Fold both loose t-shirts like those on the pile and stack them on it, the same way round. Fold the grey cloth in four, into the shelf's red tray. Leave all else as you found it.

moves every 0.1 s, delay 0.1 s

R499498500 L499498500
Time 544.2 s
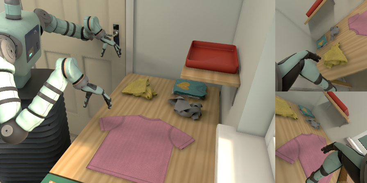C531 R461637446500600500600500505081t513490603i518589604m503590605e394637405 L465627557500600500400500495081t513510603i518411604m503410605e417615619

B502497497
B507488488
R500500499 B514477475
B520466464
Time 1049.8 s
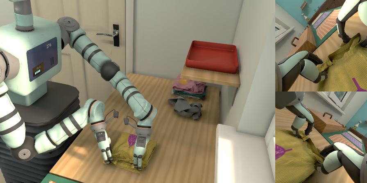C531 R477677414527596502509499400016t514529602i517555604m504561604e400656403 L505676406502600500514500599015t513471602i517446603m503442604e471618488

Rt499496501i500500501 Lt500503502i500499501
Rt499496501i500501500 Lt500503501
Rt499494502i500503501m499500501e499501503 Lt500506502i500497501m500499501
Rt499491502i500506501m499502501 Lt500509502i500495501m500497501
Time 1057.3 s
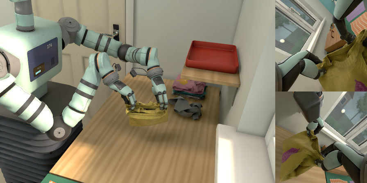C531 R496627433523597496571480433002t516535602i517551605m504549604e430641413 L525627435516598485465519592002t512464603i517450605m504449605e487610528

R501491503497488499500t499514494 L500491516497488500500
R501492503497489499500 L499492516497488500500
R502492503497489499500 L499492515497489500500
R502492503497489499500i500486495 L500492515497489500500
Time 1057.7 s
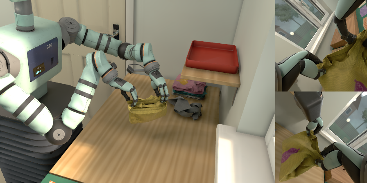C531 R497624434525597495582476448001t517536602i517551605m504549604e433637405 L526624442519597484448524582002t511464603i517450605m504449605e486611535

R501493502497489498500 L498494513497489500500
R501495502498490498500t498514494 L497496512498489500500
R502496501498490499500m500496499e504484475 L497496510498489499500
R502496501498490498500 L496496510498490499500
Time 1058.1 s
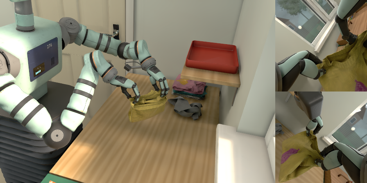C531 R498622435528596495589472463001t517536602i517551605m504549604e435632395 L526622448522596483435527571002t511464603i517450605m504449605e485612540

R502496501498490498500 L496497510498490499500
R502496501498489498500t498515493m500495498 L496497510498490499500
R502496501498489498500 L497496511498490499500
R502496501498490499500 L497496511498489499500
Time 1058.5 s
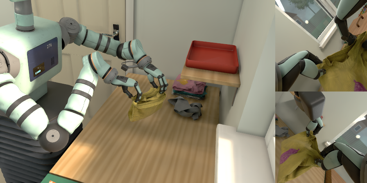C531 R500621436531595496592468479001t518536602i517551605m504548604e436626386 L525621452526595483425531559002t511464603i517450605m504449605e484614542

R502496501498490499500i499485494 L496496510498489499500
R502496501499490498500 L496497510498491499500
L498498506499494499500
hold
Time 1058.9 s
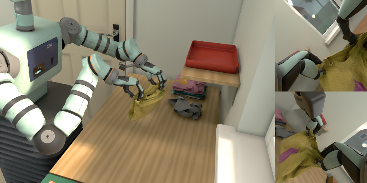C531 R502620437534594498594466494000t518536602i516551605m504547604e435622380 L524620457530594484418534545002t510464603i517451605m504449605e482616543

R499498500500500500500 L499498500
hold
hold
hold
